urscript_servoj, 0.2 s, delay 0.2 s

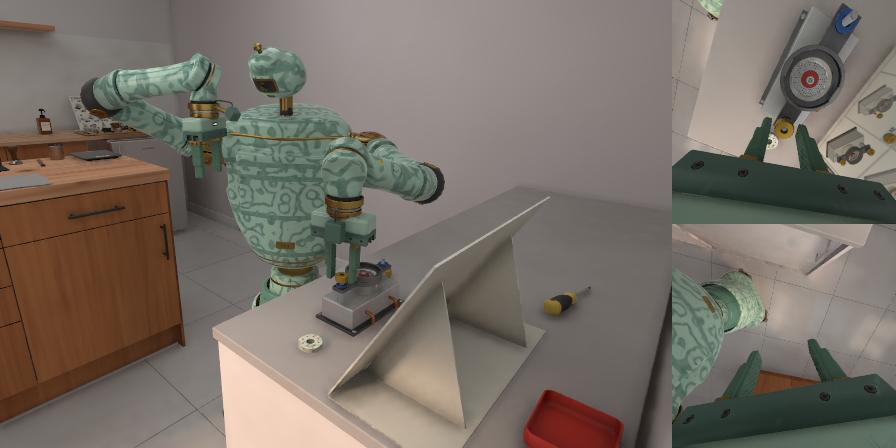R joints 135 38 -87 117 -98 121 141, 386 -131 249, -1 0 -100, 99 -17 -1, 65. L joints 96 29 -67 75 130 -136 -108, 610 205 108, 0 0 -100, 36 93 0, 34. Torso joints 225. Base. Camera 1313 250 447, -94 -8 -32, -9 100 2
servoj([2.3535, 0.6551, -1.5168, 2.0451, -1.7156, 2.1144, 2.4546]) # right
rq_move(105) # right
servoj([1.6786, 0.5140, -1.1729, 1.3061, 2.2677, -2.3755, -1.8770]) # left
rq_move(175) # left
set_torso([0.225])
set_base([0.000, 0.000, 0.0000])

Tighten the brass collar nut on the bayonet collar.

servoj([1.8061, 0.5456, -1.3923, 1.3029, 2.2869, -2.1693, -1.0165]) # left
set_base([0.000, 0.000, -0.0003])
